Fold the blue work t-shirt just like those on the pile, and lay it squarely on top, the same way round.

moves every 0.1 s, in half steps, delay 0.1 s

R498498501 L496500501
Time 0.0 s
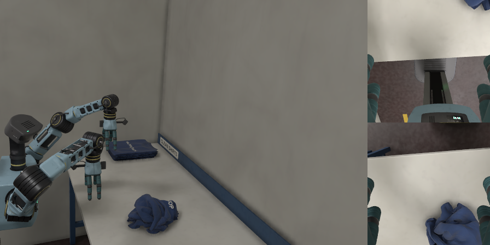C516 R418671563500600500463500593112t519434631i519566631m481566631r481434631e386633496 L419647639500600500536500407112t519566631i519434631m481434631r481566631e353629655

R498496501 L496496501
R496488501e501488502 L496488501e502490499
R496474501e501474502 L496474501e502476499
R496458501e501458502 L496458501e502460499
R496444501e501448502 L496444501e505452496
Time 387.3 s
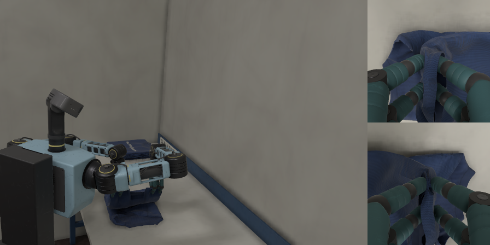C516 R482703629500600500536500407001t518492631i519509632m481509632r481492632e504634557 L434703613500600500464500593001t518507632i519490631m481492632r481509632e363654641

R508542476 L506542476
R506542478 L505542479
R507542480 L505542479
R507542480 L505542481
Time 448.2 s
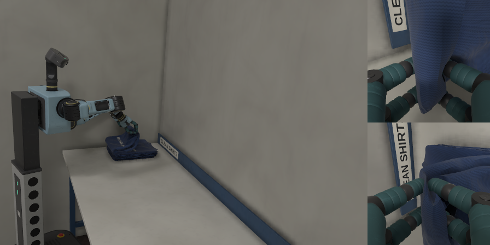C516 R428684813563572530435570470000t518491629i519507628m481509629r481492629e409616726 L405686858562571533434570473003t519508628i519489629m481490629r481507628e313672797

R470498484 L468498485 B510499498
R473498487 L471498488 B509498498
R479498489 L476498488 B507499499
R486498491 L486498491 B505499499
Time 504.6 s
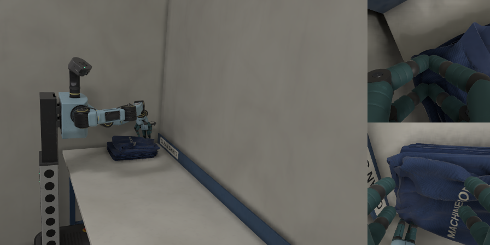C516 R445686815517596524412526460071t519458631i519545631m481542631r481454631e429628725 L446716880521596521505520402000t518505630i519495630m481494631r481504631e372673824

R513528521512500491500t500505500i500495500m500495500r500505500
R513528521512500491500t500505500i500495500m500495500r500505500
R513528523514500492500t500505500i500495500m500495500r500505500
R513528523513500490500t500505500i500495500m500495500r500505500
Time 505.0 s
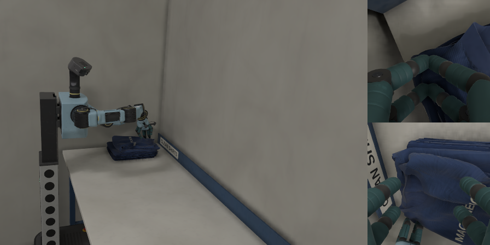C516 R447690819522593530413532462060t519464631i519540631m481537631r481459631e428630726 L446716880521596521505520402000t518505630i519495630m481494631r481504631e372673824

R513528523512500491500t500505500i500495500m500495500r500505500
R513528521512500491500t500505500i500495500m500495500r500505500
R511528522512500491500t500505500i500495500m500495500r500505500
R513528521512500491500t500505500i500495500m500495500r500505500
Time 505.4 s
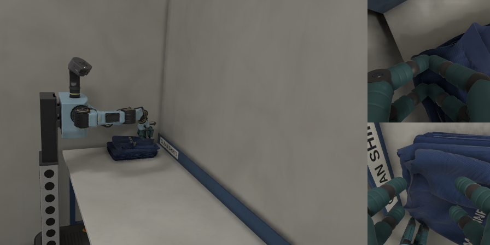C516 R450695823526590536415539464048t519470631i519534631m481531631r481464631e427633727 L446716880521596521505520402000t518505630i519495630m481494631r481504631e372673824

R513528521513500490500t500505500i500495500m500495500r500505500
R513528521513500490500t500505500i500495500m500495500r500505500
R513528521514500492500t500506500i500495500m500495500r500505500
R513526521512500493500t500505500i500495500m500495500r500505500
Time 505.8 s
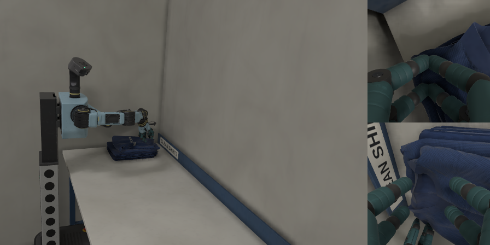C516 R452700826530586542417545467037t519476631i519529631m481526631r481470631e427637729 L446716880521596521505520402000t518505630i519495630m481494631r481504631e372673824

R508526514509500494500t500505500i500495500m500495500r500505500
R505526507t500506500i500495500m500495500r500505500
R501524502t500506500i500495500m500495500r500505500
R500524500t500506500i500495500m500495500r500505500
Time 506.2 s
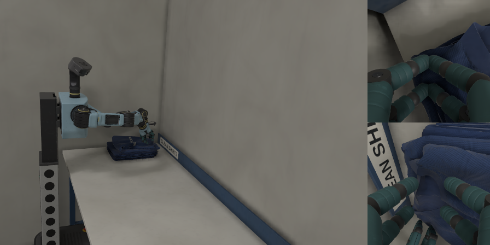C516 R454704829532583545418549469024t519483631i519523631m481520631r481475631e425640730 L446716880521596521505520402000t518505630i519495630m481494631r481504631e372673824

R500524500t500506500i500495500m500495500r500505500
R500524500t500506500i500495500m500495500r500505500
R501524497t500506500i500495500m500495500r500505500
R501524497t500506500i500495500m500495500r500505500
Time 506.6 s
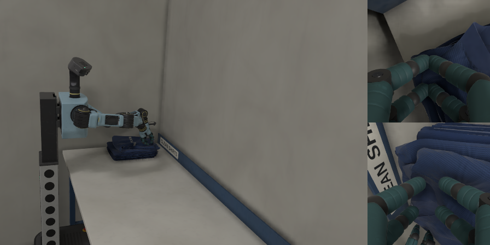C516 R454708829532583545418549469011t519490631i519518631m481514631r481481631e424642731 L446716880521596521505520402000t518505630i519495630m481494631r481504631e372673824

R499522498t500505500i500495500m500495500r500505500
R499522498t500506500i500495500m500495500r500505500
R499524498t500505500i500495500m500495500r500505500
R499524498i500495500m500495500r500505500
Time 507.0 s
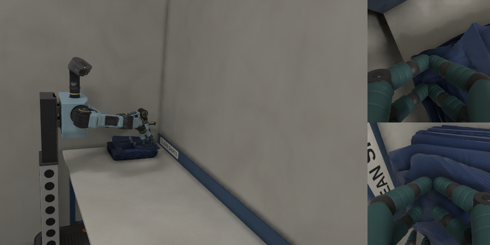C516 R454712829532583545418549469000t519497632i519512631m481509631r481487631e423644732 L446716880521596521505520402000t518505630i519495630m481494631r481504631e372673824

Ri500494500m500495500r500505500
Ri500494500m500495500r500505500
R499502498i500493499m500495500r500505500
Ri500492499r500506500
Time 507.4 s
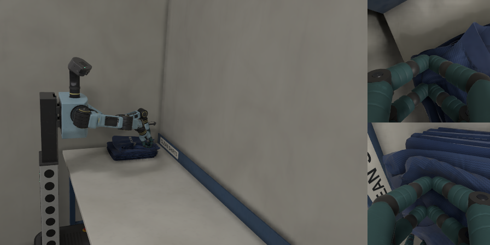C516 R454714829533583545418549469000t519497633i519509633m481504632r481491632e423646732 L446716880521596521505520402000t518505630i519495630m481494631r481504631e372673824

Ri500491498r500507499
Rr500508499
Rt500509495i500488494m500488494r500512494
Rt500519489i500474484m500473484r500526484
R502502499t500527482i500463472m500462471r500536472
Rt500528481i500460469m500461468r500538470
hold
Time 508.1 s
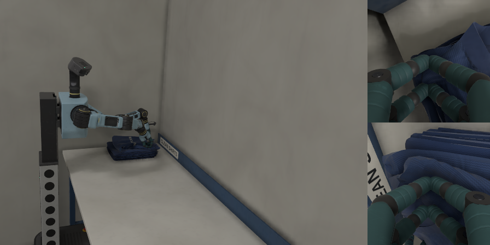C516 R454714829533583545418549469000t519498632i519507632m481504632r481494632e422646732 L446716880521596521505520402000t518505630i519495630m481494631r481504631e372672824

Ri500461470
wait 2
R499502498
R499504498
R501508497
R501508497
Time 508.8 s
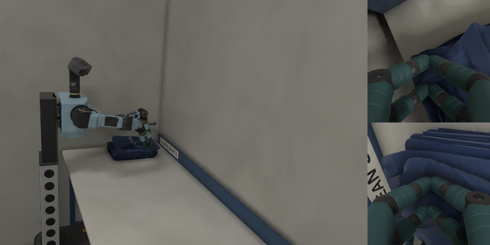C516 R454715829532583545418549469000t519498632i519507632m481504632r481494632e422646733 L446716880521596521505520402000t518505630i519495630m481494631r481504631e372672824

hold
R502506499
hold
hold
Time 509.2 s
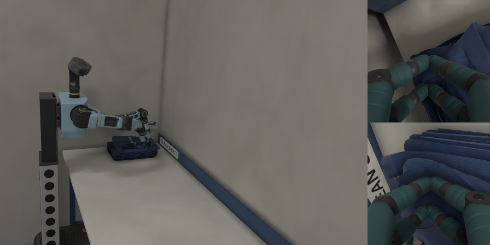C516 R454715829533583545418549469000t519498632i519507632m481504632r481494632e422647733 L446716880521596521505520402000t518505630i519495630m481494631r481504631e372672825

hold
R506504500
R511504500502500499500
R515504500
R518504502504502500500
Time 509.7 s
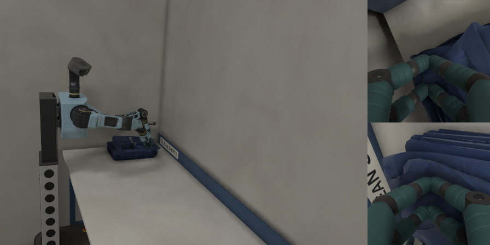C516 R455715830533583545418549469000t519498632i519507632m481504632r481494632e422647733 L446716880521596521505520402000t518505630i519495630m481494631r481504631e372672825

R518504502
R518504502
R518504502504502499500
R518504502
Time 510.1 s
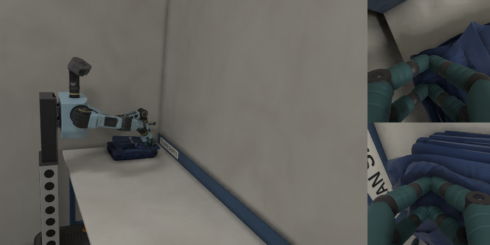C516 R458715830533582546418549471000t519498632i519507632m481504632r481494632e421647734 L446716880521596521505520402000t518505630i519495630m481494631r481504631e372672825

R519504499504502499500
R517504500504502500500
R514504499
hold
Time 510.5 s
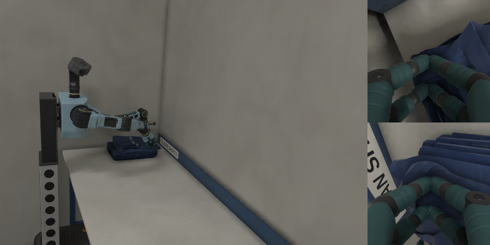C516 R460715830533582547418550472000t519498632i519507632m481504632r481494632e420648734 L446716880521596521505520402000t518505630i519495630m481494631r481504631e372672825

hold
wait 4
R506504500502502499500
R513504499
R515504500504502499500
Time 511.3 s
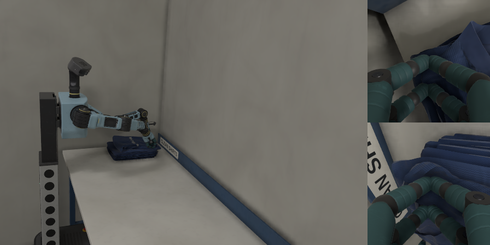C516 R461715830534581548418550473000t519498632i519507632m481504632r481494632e420648734 L446716880521596521505520402000t518505630i519495630m481494631r481504631e372672825

R517504500504502499500
R517504500506502498500
R520504501506504498500
R520504501
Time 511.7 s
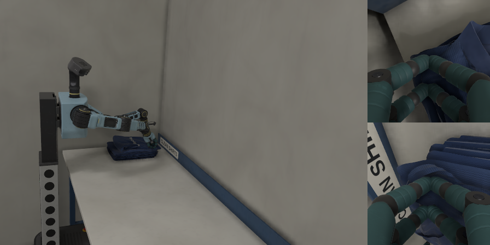C516 R463715831535580548417551475000t519498632i519507632m481504632r481494632e419649735 L446716880521596521505520402000t518505630i519495630m481494631r481504631e372672825

R519504499504502499500
R514504499504502499500
hold
hold
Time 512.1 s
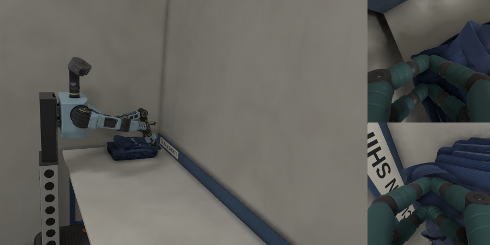C516 R466715831536579549417552477000t519498632i519507632m481504632r481494632e418650736 L446716880521596521505520402000t518505630i519495630m481494631r481504631e372672825

hold
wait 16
R501502497 L500500500
R501494497 L500494500
R501486497 L499486498
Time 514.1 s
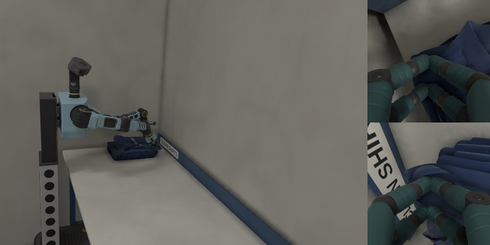C516 R466715831536579550417552478000t519498632i519507632m481504632r481494632e418650736 L446716880521596521505520402000t518505630i519495630m481494631r481504631e372672825

R500480496 L499478498
R499474496 L499474498
R496472495 L497470497
R496472495 L497472497
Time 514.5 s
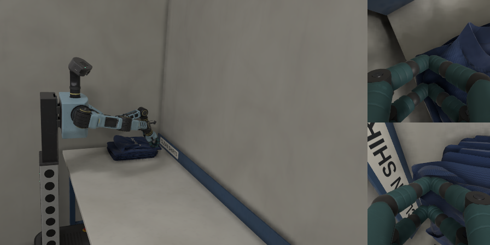C516 R467712831536579550417552478000t519498632i519507632m481504632r481494632e420648735 L446713880521596521505520402000t518505630i519495630m481494631r481504631e372672825

R496480495 L497480497
L499488498
R499494496
Li500523486m500524485
